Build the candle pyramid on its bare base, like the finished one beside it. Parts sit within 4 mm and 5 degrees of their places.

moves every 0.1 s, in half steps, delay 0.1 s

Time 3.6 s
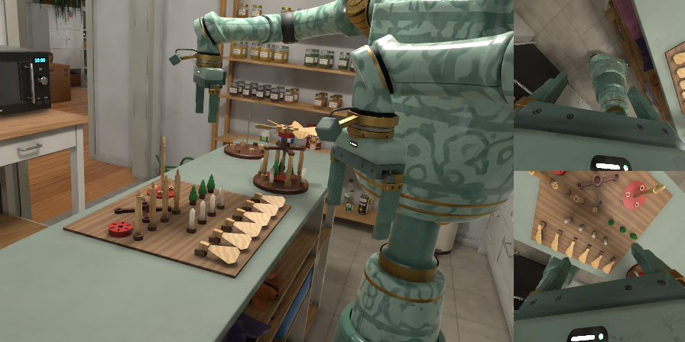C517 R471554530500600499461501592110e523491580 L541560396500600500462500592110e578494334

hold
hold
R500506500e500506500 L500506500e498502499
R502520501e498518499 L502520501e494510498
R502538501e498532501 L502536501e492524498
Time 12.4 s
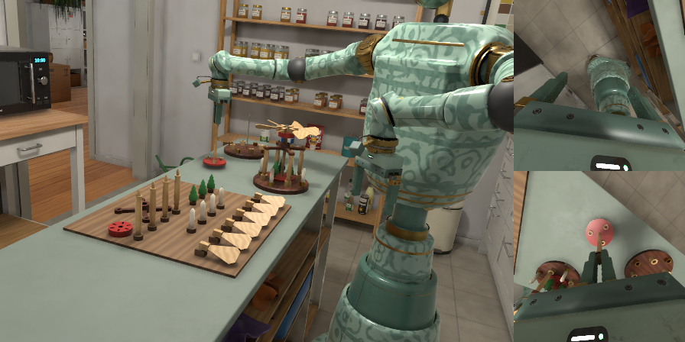C517 R470582645500600499458501591009e542526655 L575586483500600500462500592110e606514420

hold
hold
hold
hold
hold
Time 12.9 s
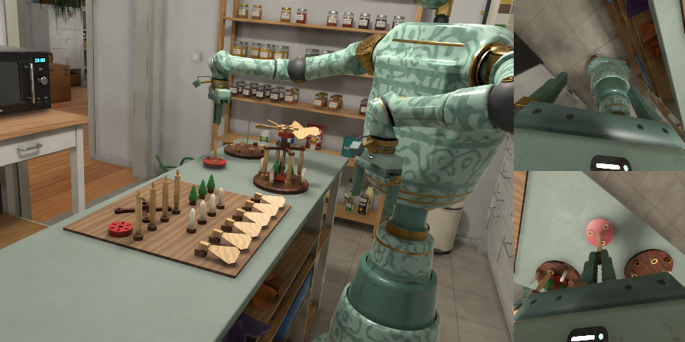C517 R470582645500600499458501591009e542526655 L575586483500600500462500592110e606514420

R500488500
R502472501
R503446503
R507426506
R511408512
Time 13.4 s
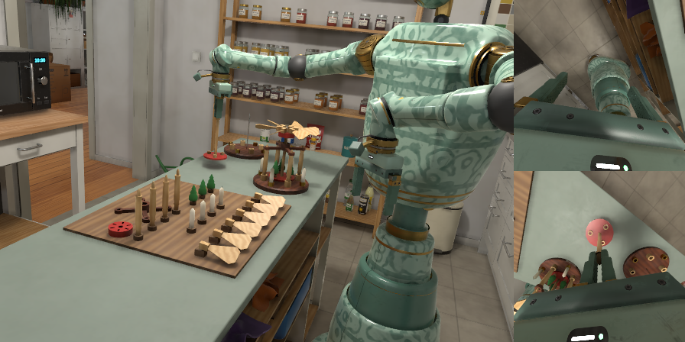C517 R470574645500600499458501591009e543524656 L575586483500600500462500592110e606514420

R517400520
R524398530
R532404539
R541414550
R547420558
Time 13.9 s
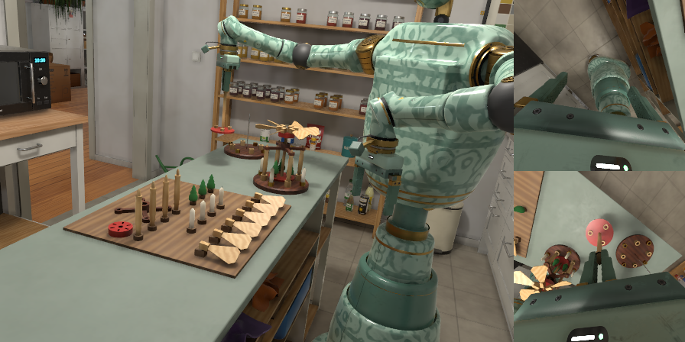C517 R476549652499600499458500591009e546513661 L575586483500600500462500592110e606514420

R552428564
R557436569
R559450574
R561462581
R555478588
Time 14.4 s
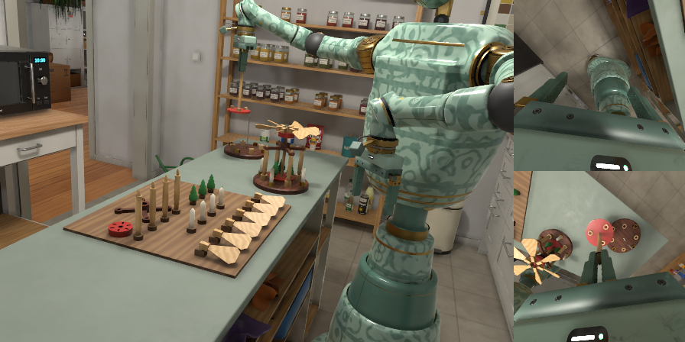C517 R490533670499600499458501591009e558502670 L575586483500600500462500592110e606514420

R548490596502498499500
R535504600
R521516602
R514526594
R507530579
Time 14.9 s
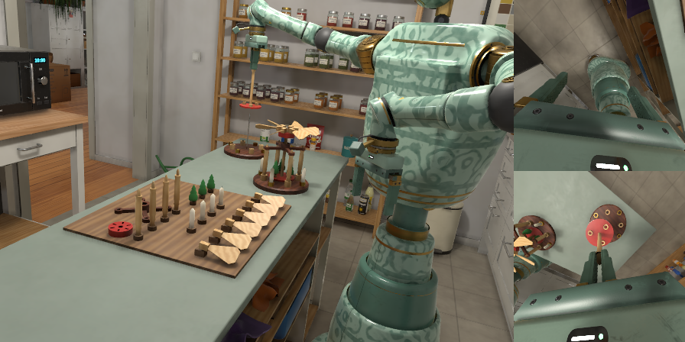C517 R500533695500600500457500590009e566497673 L575586483500600500462500592110e606514420

R503528551
R501524525
R500514508
R501504502
hold
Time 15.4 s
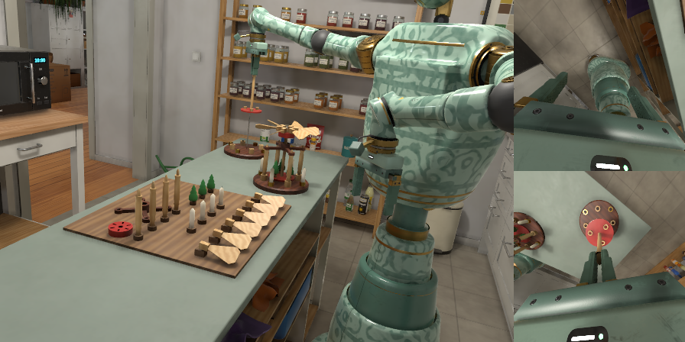C517 R500539705500600500457500590009e563499672 L575586483500600500462500592110e606514420

hold
hold
R496502499
R494504498498500501500
R497508497
R499510498
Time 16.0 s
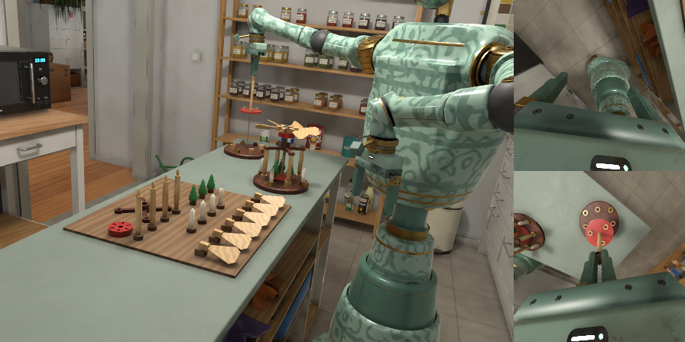C517 R500540705499600499457500590009e563499672 L575586483500600500462500592110e606514420

R500510500
R500510500
R500510500
R502508501
R502504501
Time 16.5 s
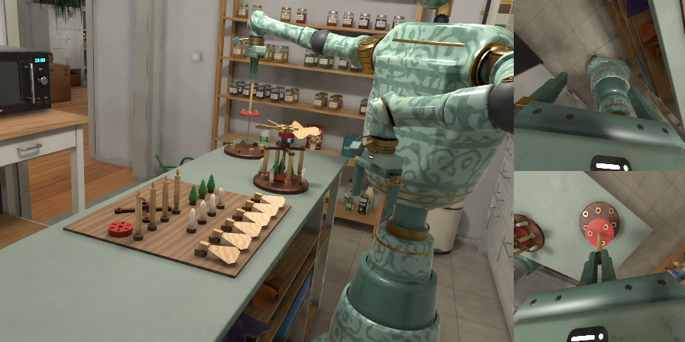C517 R499543705500600499457501590009e563499672 L575586483500600500462500592110e606514420

hold
hold
R500508500
R500522500
R500540500
R501554498
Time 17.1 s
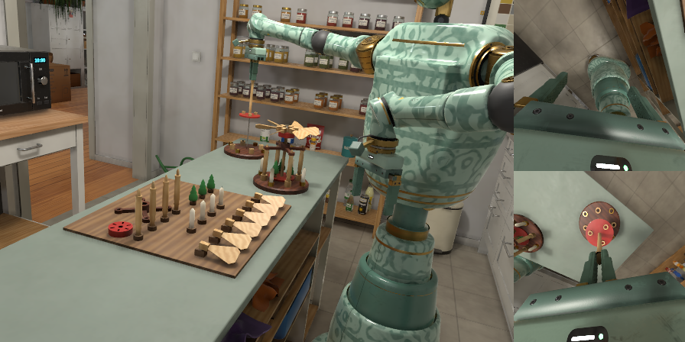C517 R499545705499600499457501590009e564499672 L575586483500600500462500592110e606514420

R502562499
R502564501
R502564501
R500564500
R500564500
